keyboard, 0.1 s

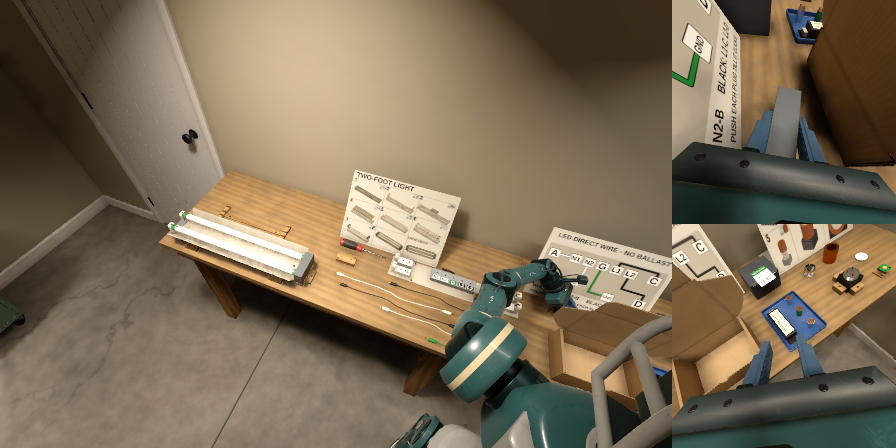R 932 836 88, 55 68 48, 67 -2 -74, 34. L 847 1007 458, 60 61 -52, -65 -1 -76, 33. Base. Camera 1050, 1 76 65, 100 -1 0

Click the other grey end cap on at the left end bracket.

L> r15 x33
